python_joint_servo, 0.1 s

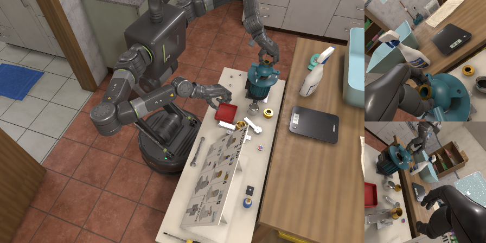R joints 110 70 -99 132 70 -38 11, 436 -155 1064, 46 8 -88, 45 84 31, 35, tips 15 22 124, 23 72 126, 6 72 125, -10 40 66, -21 39 59. L joints 111 52 -101 115 65 -79 78, 497 217 1024, 0 0 -100, -98 -20 0, 26, tips 15 -24 124, 25 -65 126, 6 -66 125, -10 -43 56, -22 -42 51. Torso joints 283. Base. Camera 708 -831 1976, -33 46 -82, 85 53 -4
right.servo_j([1.919, 1.218, -1.722, 2.311, 1.220, -0.670, 0.190])
right.gripper.move(0.035)
right.move_thumb(0.015, 0.022, 0.124)
right.move_index(0.023, 0.072, 0.126)
right.move_middle(0.006, 0.072, 0.125)
right.move_ring(-0.010, 0.040, 0.066)
right.move_little(-0.021, 0.039, 0.059)
left.servo_j([1.934, 0.909, -1.767, 2.013, 1.139, -1.372, 1.363])
left.gripper.move(0.026)
left.move_thumb(0.015, -0.024, 0.124)
left.move_index(0.025, -0.065, 0.126)
left.move_middle(0.006, -0.066, 0.125)
left.move_ring(-0.010, -0.043, 0.056)
left.move_little(-0.022, -0.042, 0.051)
torso.move(0.283)
base.move(0.000, 0.000, 0.000)

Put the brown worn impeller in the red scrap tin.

right.servo_j([1.914, 1.160, -1.709, 2.308, 1.175, -0.689, 0.281])
right.gripper.move(0.036)
right.move_thumb(0.015, 0.021, 0.125)
right.move_ring(-0.011, 0.040, 0.066)
right.move_little(-0.021, 0.038, 0.060)
left.servo_j([2.004, 0.956, -1.749, 2.036, 1.208, -1.409, 1.312])
left.gripper.move(0.012)
left.move_thumb(0.017, -0.045, 0.118)
left.move_index(0.022, -0.053, 0.122)
left.move_middle(0.005, -0.056, 0.121)
left.move_ring(-0.010, -0.044, 0.055)
left.move_little(-0.021, -0.042, 0.051)
torso.move(0.282)
